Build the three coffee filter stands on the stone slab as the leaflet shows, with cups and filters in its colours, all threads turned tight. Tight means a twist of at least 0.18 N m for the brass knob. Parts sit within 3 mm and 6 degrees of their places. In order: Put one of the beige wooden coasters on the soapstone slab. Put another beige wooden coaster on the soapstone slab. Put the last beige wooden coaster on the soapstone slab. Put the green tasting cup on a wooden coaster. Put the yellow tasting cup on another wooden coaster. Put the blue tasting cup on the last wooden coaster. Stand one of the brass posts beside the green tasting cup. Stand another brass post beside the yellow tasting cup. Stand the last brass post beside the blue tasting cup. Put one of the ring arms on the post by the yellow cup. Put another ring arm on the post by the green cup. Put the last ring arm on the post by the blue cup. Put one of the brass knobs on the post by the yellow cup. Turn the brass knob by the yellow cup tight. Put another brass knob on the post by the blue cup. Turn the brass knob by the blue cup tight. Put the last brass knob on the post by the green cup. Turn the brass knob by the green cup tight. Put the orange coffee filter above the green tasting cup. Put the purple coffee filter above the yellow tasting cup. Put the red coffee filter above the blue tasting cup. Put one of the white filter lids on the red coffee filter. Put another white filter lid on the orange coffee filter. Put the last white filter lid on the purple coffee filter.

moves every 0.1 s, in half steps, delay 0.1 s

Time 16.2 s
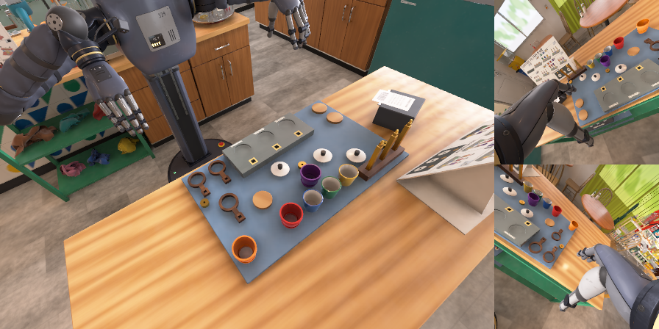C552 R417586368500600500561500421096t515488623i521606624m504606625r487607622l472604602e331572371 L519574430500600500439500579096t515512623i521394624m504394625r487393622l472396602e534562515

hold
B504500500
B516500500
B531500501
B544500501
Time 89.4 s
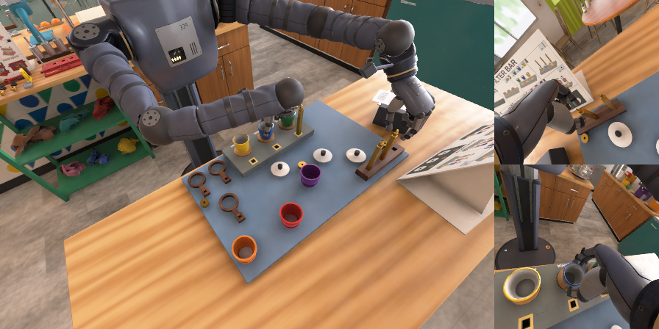C552 R503623390479598501504500600046t516516624i524578625m506577625r490543556l478541551e439584354 L587610359500600499443500582013t515473624i515433626m506456574r490460566l479461560e553577456

R491426491497506499500t500499500i500499500m500501500e491460480 Lt499496500i500506500
R478412480496516497500i500499500r500500503l500499502e472458466 Li500506500
R456426463494534497500r500499504l500498505 Lt500496500i501506500
R435452442491548496500r500498507 Lt500496500i501507500
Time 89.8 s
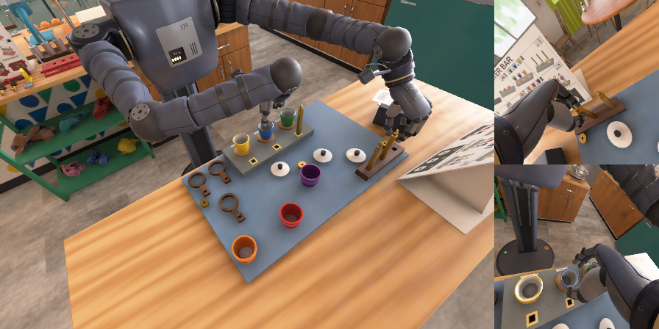C552 R501609388480598500509502600049t516515624i524579625m506579625r490543556l478541552e437577349 L588613360500600499443500582004t515468624i516441626m506456574r490460566l479461560e553578456

R424474430490556494500 Lt500499500i500503499
R423484428492558493500r500500504l501500502 Lt501495498i501507497m500500499l500500499
R424488430493558495500t499500500r500500502l501500502 Lt501490497i502511495m501500497r500500497l500500497
R425486432493558495500r500500502e368488473 Lt502487496i502511495l501500497
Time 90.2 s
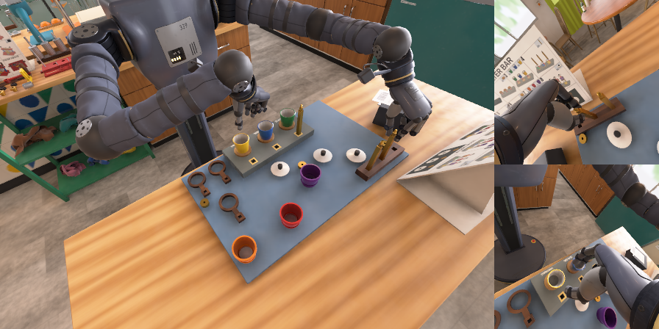C552 R486602373485599500548507588049t516515624i524579625m506579625r490541563l478539556e412575336 L587612359500600499443500582003t515468625i516445627m506456574r490460566l479461560e553578456

R425486432493558495500i500501500l500500502 Lm500500497r500500497
R424486430493558495500r500500502 Lt501487496i502512496m500500497r500500497l501499498
R424488430493558495500 Lm500500497l501500498
R424488430494558494500 Lm500500497r500500497l500500498
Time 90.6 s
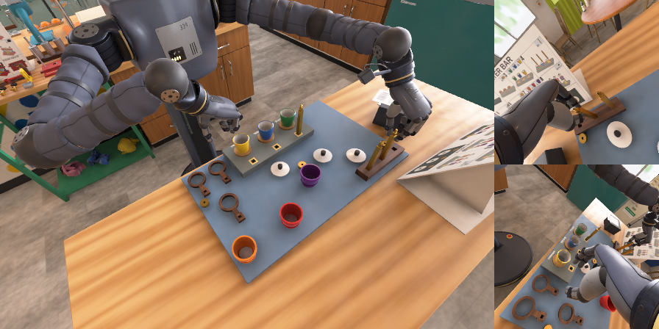C552 R470599358489599500581509558050t515515624i524579625m506579625r490541565l478539559e383573332 L587613360500600500443500582001t515467624i516444626m506456570r490460562l479461556e553578456

R425488432494558494500 Lm500500497r500500497l500500498
R425488432494558494500
R424488430496558493500r500499500 Lt502488497m500500497r500499498l500499498
R425488432499558494500
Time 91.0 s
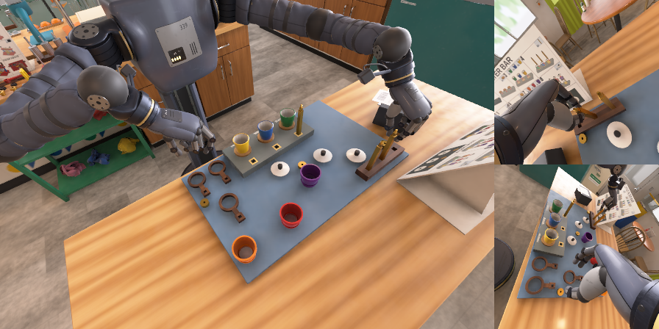C552 R452596341495600499599505511050t515515624i524579625m506579625r490541566l478539559e352569339 L587613359500600499443500582001t514466624i516444626m506456567r491460559l479460553e553578456

R430492436497554495500 Lm500500497l500499498
R438496443498548497500 Lm500499498r499499499
R452502456498538497500
R466508468499526498500
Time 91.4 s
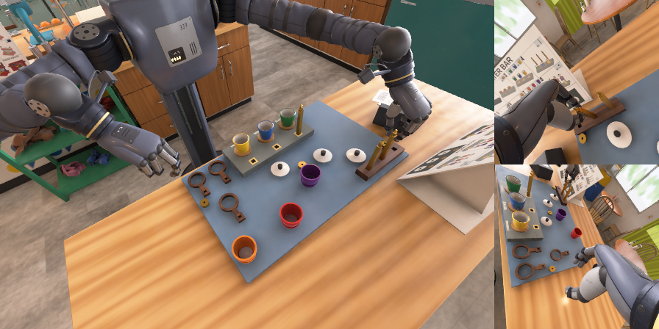C552 R438594327499600500596501472050t515515624i524579625m506579625r490540566l478539559e338566348 L587613359500600499443500582002t515466624i516444626m506455563r490459557l478459551e553578456

R480512481499516498500 Lt502488496m500500499r500499499l500499499
R490510490500508500500
R496506497500502500500
Lr500498499
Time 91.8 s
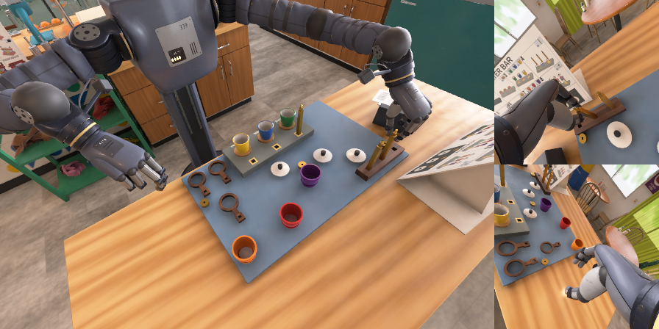C552 R434596323500600500593500463050t515515624i524579625m506579625r490540566l478539559e336565350 L587613359500600499443500582002t515466624i516444626m506455563r490458556l478458551e553578456

R500502500
hold
hold
hold
L498476501t503481494i504520492m500500501r500501501l500500501
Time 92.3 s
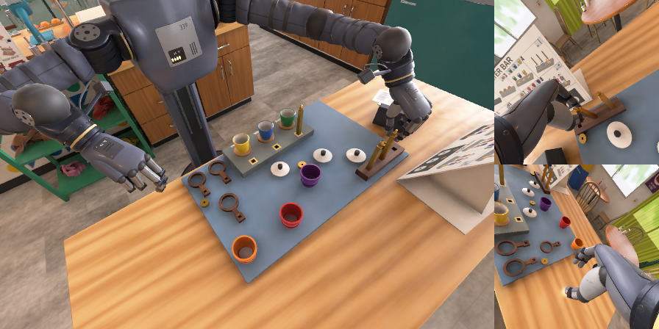C552 R434597323500600499593500463050t515515624i524579625m506579625r490540566l478539559e335565350 L587613359500600499443500582002t515466624i516444626m506455562r490457555l478458550e553578456

L498448501t504473488i506528486
L491418500t504472488i506528486
L478404501t504471488i506529486r499499500
L446420503t504472488m500500499e505466502
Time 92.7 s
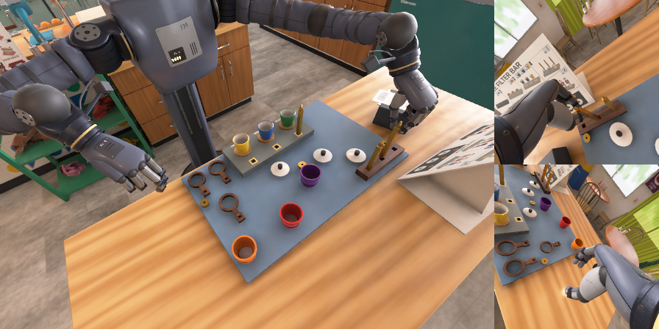C552 R434597323500600499593500463050t515515624i524579625m506579625r490540566l478539559e335565350 L587603360500600499443500582000t515465624i516445626m506455563r490458556l478458551e553574456

L414448507e507478512
L396476508
L389492507500500500500
L387500506
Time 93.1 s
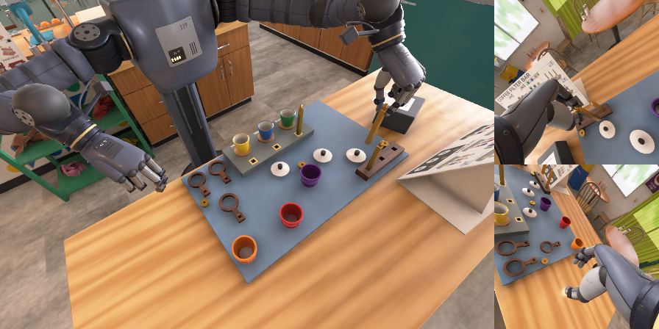C552 R434597323500600499593500463050t515515624i524579625m506579625r490540566l478539559e335565350 L570590360500600499443501582000t515465624i516445626m507455563r489457556l478458551e555569457

L384500505
L384500505
L385502507
L387500506
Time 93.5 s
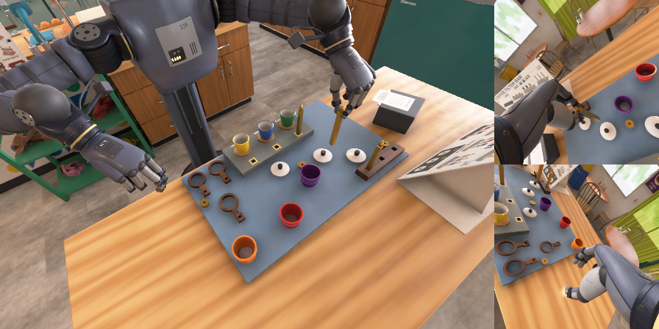C552 R434597323500600500593500463050t515515624i524579625m506579625r490540566l478539559e335565350 L546590361501600499443501582000t515465624i516445626m507455562r489457556l478458551e554571455

L387500506e481498458
L387498506e477494451
L387500506e470496443
L388506505e468496442
